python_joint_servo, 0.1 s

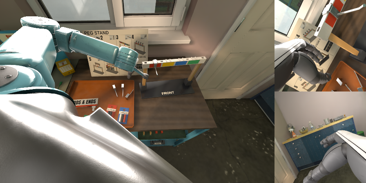R joints -53 13 28 109 40 23 62, 233 -493 100, 93 16 -34, 25 -93 25, 96, tips 15 -12 123, 21 106 124, 4 106 125. L joints 80 65 -95 134 32 -96 91, 416 330 180, -2 24 -97, -91 -40 -9, 46, tips 15 -17 124, 21 -77 125, 4 -77 125. Torso joints 357. Base. Head 38 55. Camera 108 44 602, 45 35 -82, 62 -79 0
right.servo_j([-0.931, 0.225, 0.489, 1.908, 0.696, 0.396, 1.079])
right.gripper.move(0.096)
right.move_thumb(0.015, -0.012, 0.123)
right.move_index(0.021, 0.106, 0.124)
right.move_middle(0.004, 0.106, 0.125)
left.servo_j([1.401, 1.139, -1.660, 2.334, 0.550, -1.683, 1.589])
left.gripper.move(0.046)
left.move_thumb(0.015, -0.017, 0.124)
left.move_index(0.021, -0.077, 0.125)
left.move_middle(0.004, -0.077, 0.125)
torso.move(0.357)
base.move(0.000, 0.000, 0.000)
head.move(0.664, 0.968)

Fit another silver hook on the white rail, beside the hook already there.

right.servo_j([-0.930, 0.226, 0.489, 1.907, 0.696, 0.395, 1.079])
left.servo_j([1.322, 1.059, -1.751, 2.331, 0.425, -1.758, 1.552])
left.gripper.move(0.045)
left.move_thumb(0.015, -0.016, 0.124)
left.move_middle(0.004, -0.078, 0.125)
head.move(0.662, 0.967)
